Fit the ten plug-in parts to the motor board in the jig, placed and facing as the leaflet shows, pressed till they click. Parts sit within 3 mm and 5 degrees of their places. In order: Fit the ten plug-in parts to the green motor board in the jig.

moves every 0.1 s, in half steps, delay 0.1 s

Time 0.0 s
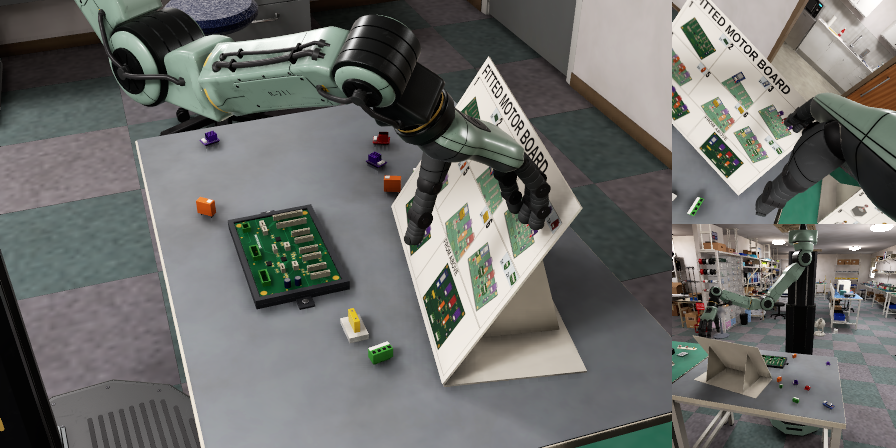C535 R533647456500600500593500536115t519487648i527625649m505626650r484626645e442609493

hold
Rm500498500
Ri497500500m500477498r500488501
Ri495500500m501448482r500451492
Ri493500499m502436455r502430465
Rm502454450r503441438
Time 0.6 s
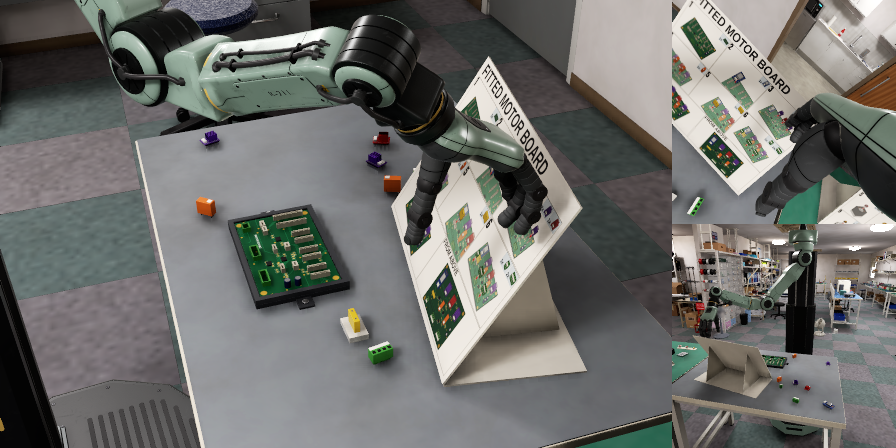C535 R533647456500600500593500536098t519487648i523624649m506585639r483591643e442609493

Rm502481465r504473445
hold
Rm500498492r500500491
Ri500501500m500499494
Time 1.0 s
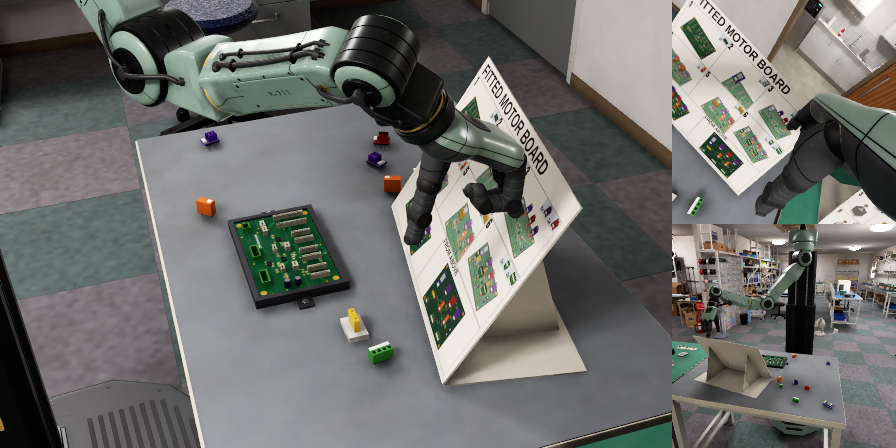C535 R533647456500600500593500536081t520487647i520621650m508553595r487548581e442609493

R495504519500502500500t500503501i500497500m500500496
R485512548502506500500t500507501i500494500
R479520575504508501500t500510501i500491500
R473522593504510501500t500511500i500490500
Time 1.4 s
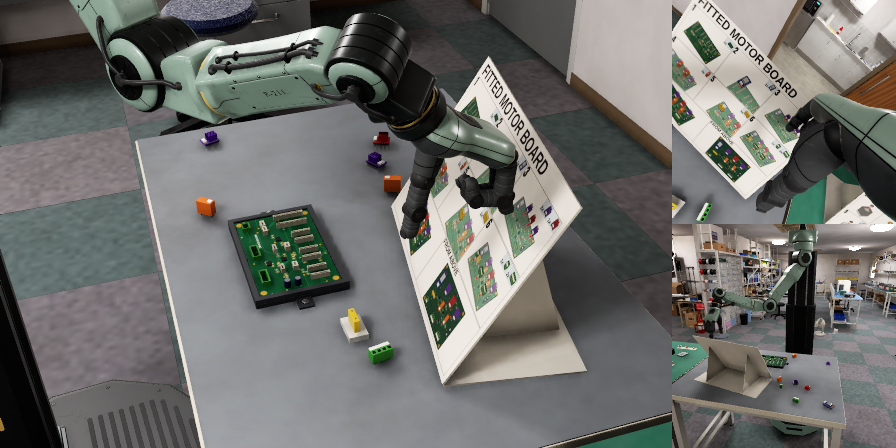C535 R531649462500600501594500533072t520492649i520615650m508552590r487548580e440613497

R472524601504510503500t500510500i500490500
R472526603504510503500t500510500i500490500
R474528601504510501500t500510500i500490500
R476528601506510501500t500511500i500489500
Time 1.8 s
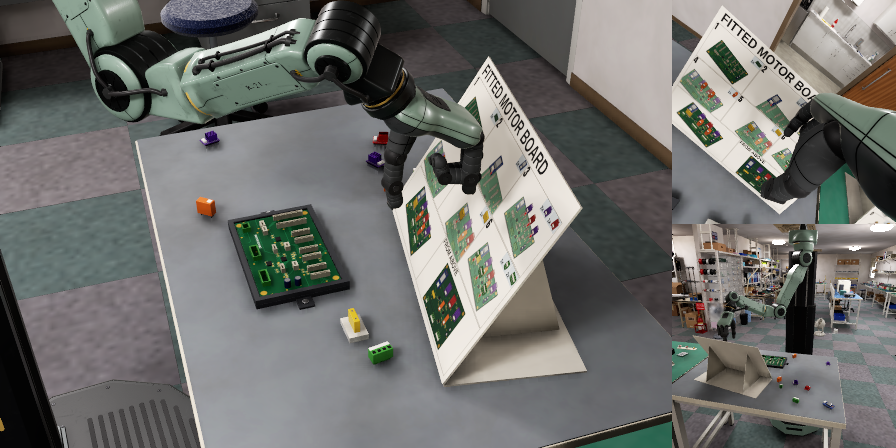C535 R525654485499600503597500526053t520505649i520602650m508552590r487548580e430624511

R478526604506510503500t500511500i500489500
R480526604504512501500t500510500i500489500
R482526602504512501500t500510500i500489500
R482526602506510501500t500510500i500490500
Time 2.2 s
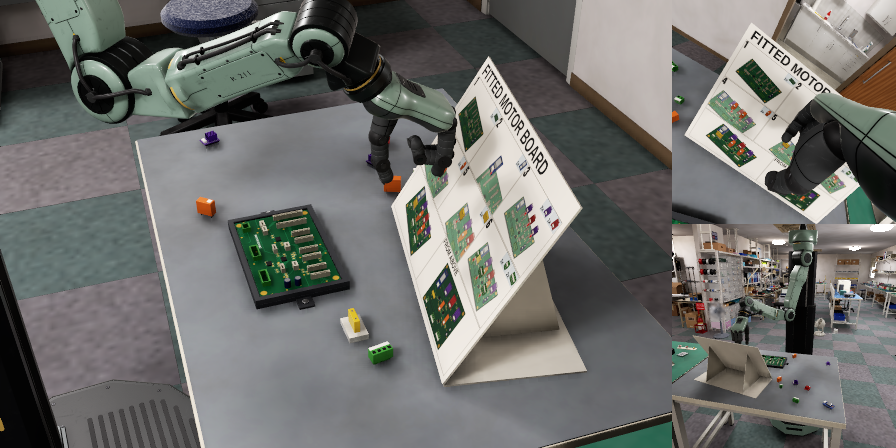C535 R521660508499600506599500517033t520518649i520589650m508552590r487548580e419631524

R486526603506510501500t500510500i500495500
R488528603506512501500t500501500
R489526606504512501500t501511498i502485497m500500498r500500499
R489528606504510499500t500501500i500498500m499500500r500500501
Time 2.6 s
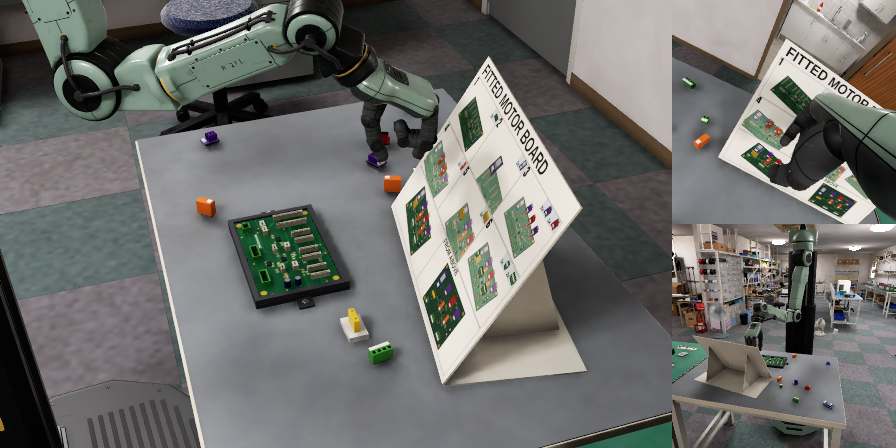C535 R518666531498600510600501508021t520527649i520582650m508552590r487548580e409634532

R494526605506510499500t500503500m500500501r500500501
R496526603506510499500t500507499i500497499m501500500r500500499
R498526603504510499500t499501500i499503500m501500500r500500499
R500526604504512499500
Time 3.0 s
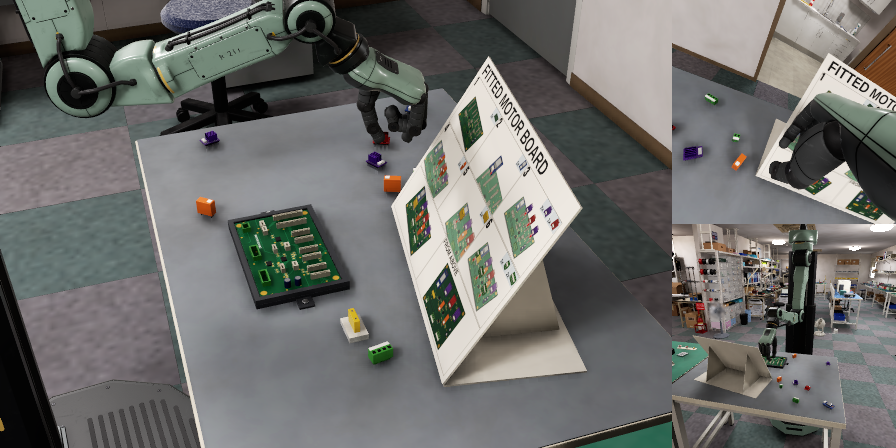C535 R517672554500599513600500500010t520534648i521575649m508552589r487548579e403635537

R502526606506512499500r500500501
R504526606506510499500m499500500
R506524605504510499500
R508524603504510499500
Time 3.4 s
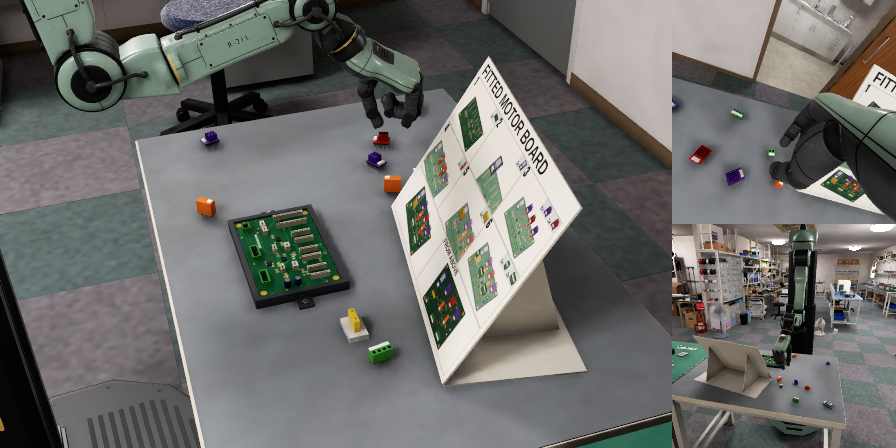C535 R518677577501599516600500491015t519532648i520580650m508553589r487548580e404635541

R510526603506510499500
R512526604506512499500
R514524604504512499500
R514524604504510499500
